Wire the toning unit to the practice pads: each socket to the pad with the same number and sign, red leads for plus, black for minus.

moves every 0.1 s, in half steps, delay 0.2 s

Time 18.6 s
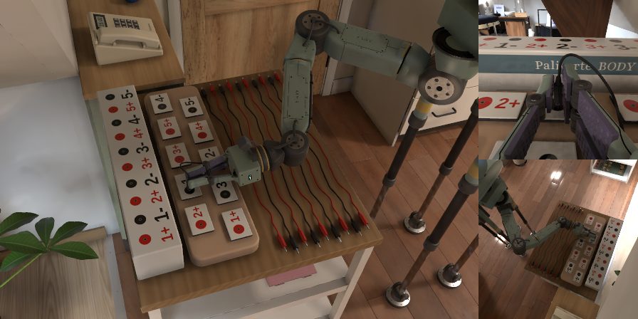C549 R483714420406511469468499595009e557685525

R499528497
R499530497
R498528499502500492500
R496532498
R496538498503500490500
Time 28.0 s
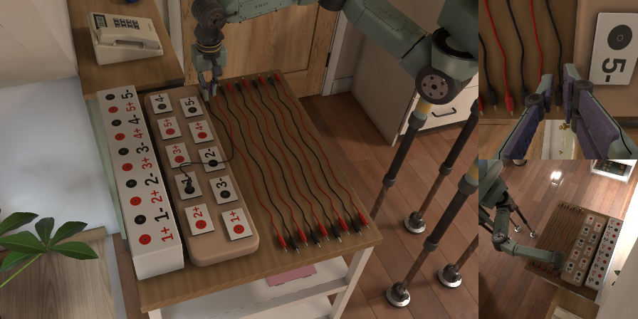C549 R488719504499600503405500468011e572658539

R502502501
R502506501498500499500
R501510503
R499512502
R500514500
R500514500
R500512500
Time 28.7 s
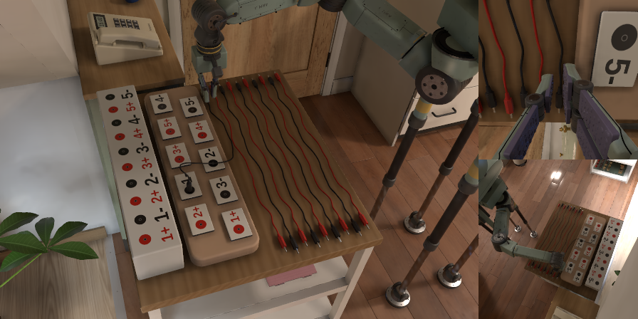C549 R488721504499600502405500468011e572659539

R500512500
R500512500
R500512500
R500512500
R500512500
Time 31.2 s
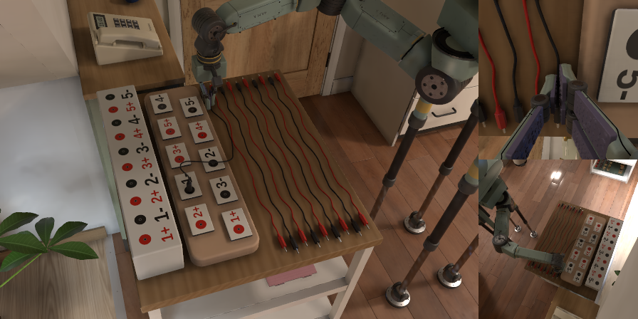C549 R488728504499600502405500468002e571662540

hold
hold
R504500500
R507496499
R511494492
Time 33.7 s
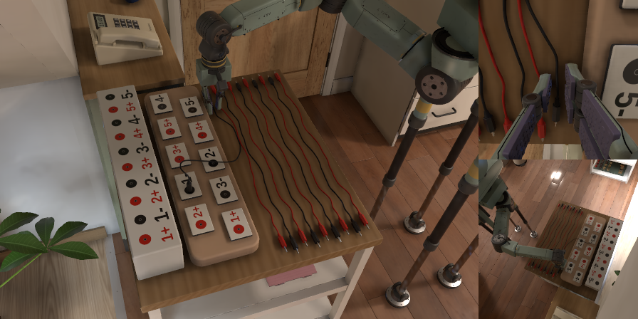C549 R492727499499600502405500468016e572661540

R486466529502500501500
R483470540
R485482535504500500500
R491492522
hold
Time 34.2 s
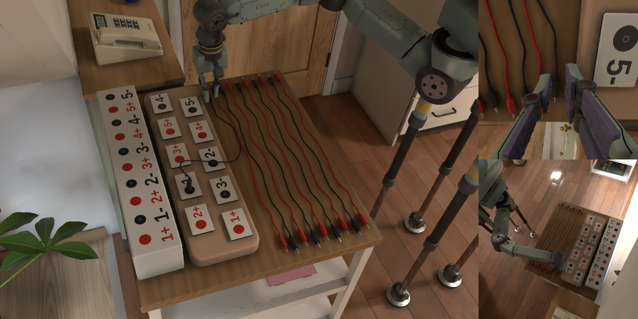C549 R489720505499600503405500468016e572659540

hold
hold
R503512499502500501500
R504524497504500502500
R504534497504500502500
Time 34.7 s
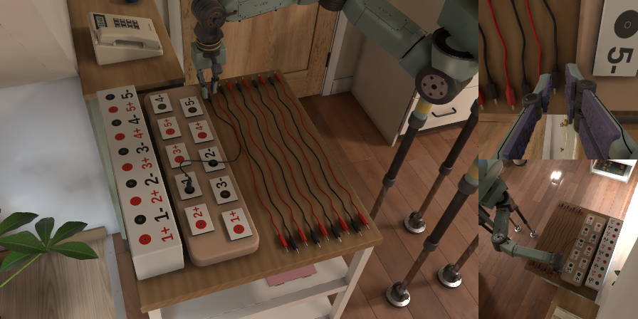C549 R488719507499600505405500468016e572658539

R503538499
R500532500502500501500
R500520500
hold
hold
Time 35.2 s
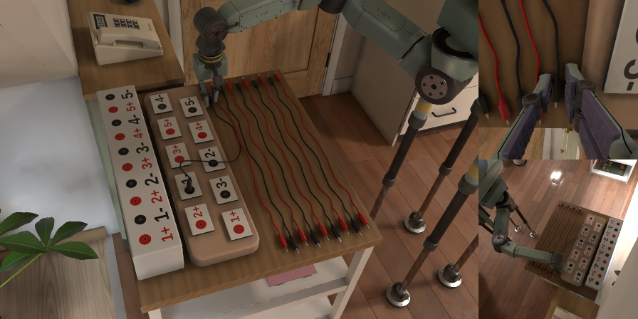C549 R489728507498600507405500468016e572661540

R500504500500500500484
hold
hold
hold
hold
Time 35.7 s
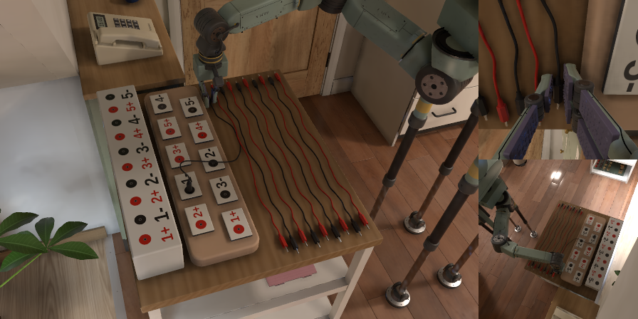C549 R489728507497600507405499468011e572661541

hold
hold
hold
hold
hold
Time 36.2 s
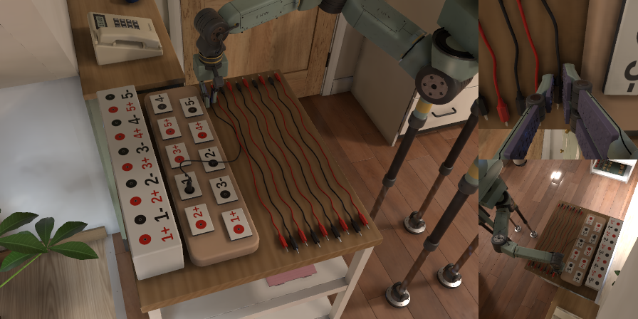C549 R489728507497600507405499468009e572661541

R500504500
hold
R501498498497500496500
R502486492493500492500
R504468478483500485500
R510450461470498474500
R515444447461500466500
R518446435458504462500
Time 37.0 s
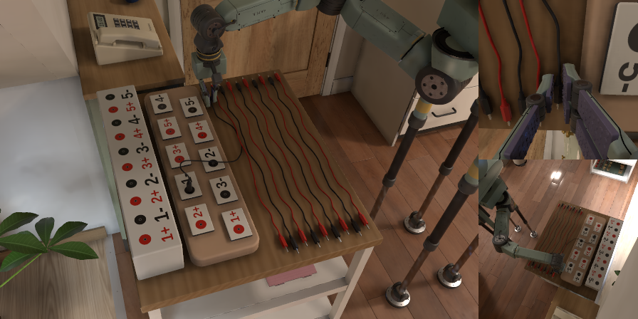C549 R489725505503600501405503468009e571662539

R522450428458508464500
R524456427458512466500
R524458423458516468500
R525464421459522471500
R525466421458526477500
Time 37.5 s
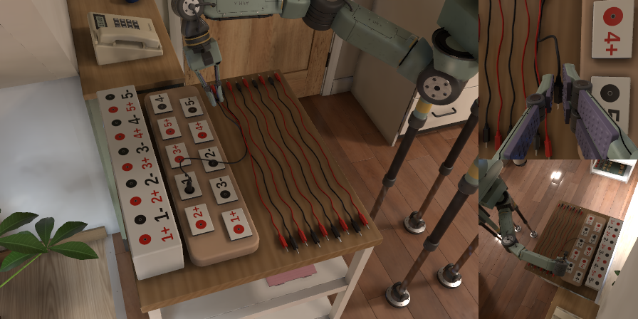C549 R494711488531588465407520469009e562669530

R524466423456530481500e526534552
R521466421456536485500
R515470423461538490500
R513472422461542494500
R509472422462544500500
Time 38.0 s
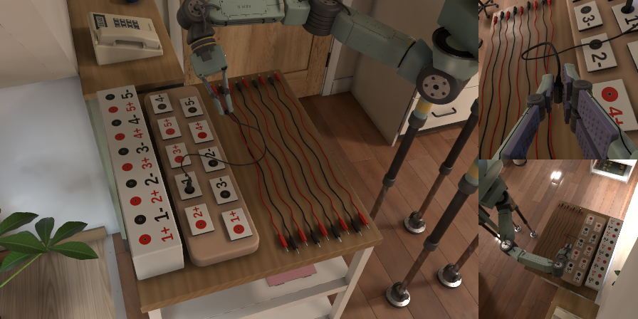C549 R500702467533561428406529482009e566677538

R505472420464546505500e550542558
R500474422469546509500e543534548
R494478421472548513500e539524539
R488478421474550516500
R482480418478552518500
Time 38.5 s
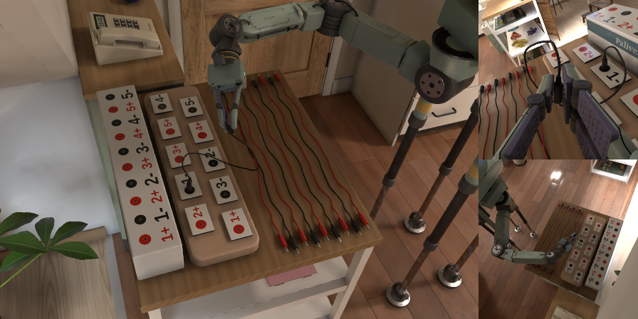C549 R502695446500534406404526510009e577688552

R477478415483552521500
R473480414488550521500
R469480409492548521500e461336416
R460482409495548520500e452336374
R444486404500552518500e443374348
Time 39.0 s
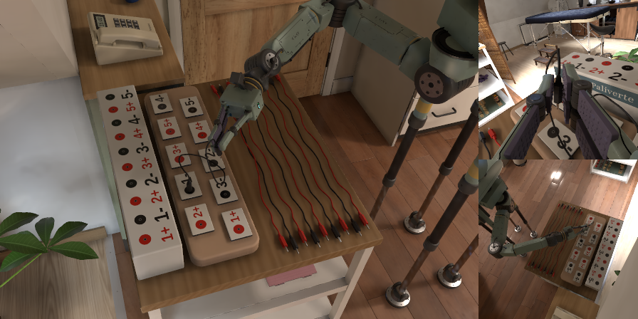C549 R496689425455514412413517547009e577676551

R437486396506554516500e435434337
R434492397510552512500e432494347
R430502397511548505500e431542353
R423518407511544501500e441562356
R419536429510540498500
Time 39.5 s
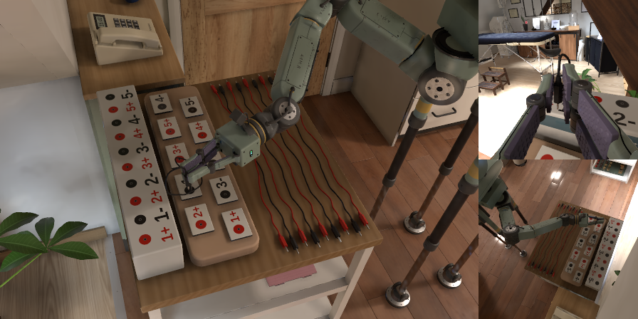C549 R482685399421505439439506579009e562653516

R426550478508532497500
R441548516506524496500
R463534531
R482520523
R493508514
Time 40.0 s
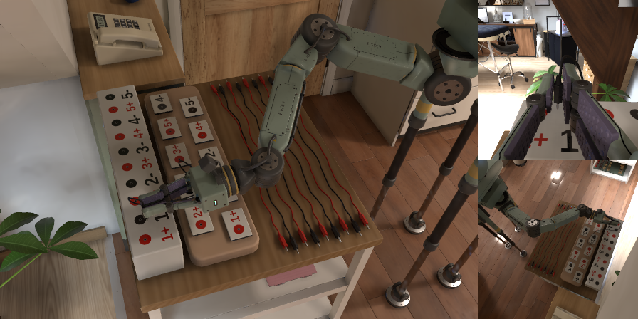C549 R463694386406510467467501594009e552666488

R498502504502500501500
hold
hold
R500502500
R500504500503500504500
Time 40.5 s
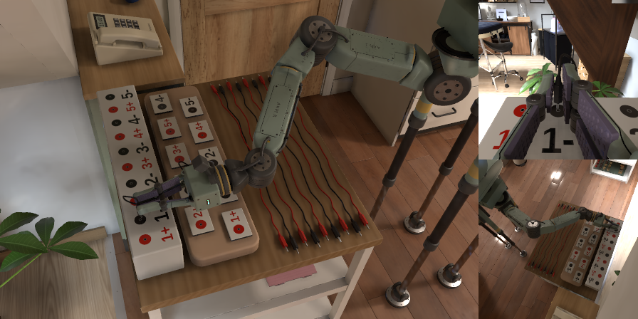C549 R460696389406510469468499595009e552667489

R498508499
R496508498
R496506498502500501500
R496504498
R498506499
